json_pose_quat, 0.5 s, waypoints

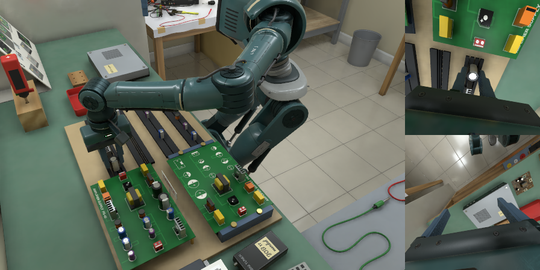R 401 -229 218, 0 0 -100, 0 100 0, 110. L 513 416 49, 0 0 -100, 94 35 0, 27. Base. Camera 371 1035 656, -12 -74 -66, -99 15 0
{"right": {"position": [0.401, -0.229, 0.218], "rotation": [0.000, 0.000, -1.000, 0.000], "gripper": 0.110}, "left": {"position": [0.513, 0.416, 0.049], "rotation": [0.001, -0.571, -0.821, 0.001], "gripper": 0.027}, "base": [0.000, 0.000, 0.000]}

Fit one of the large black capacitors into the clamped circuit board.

{"left": {"position": [0.513, 0.416, 0.059], "rotation": [-0.001, -0.571, -0.821, 0.000], "gripper": 0.000}}
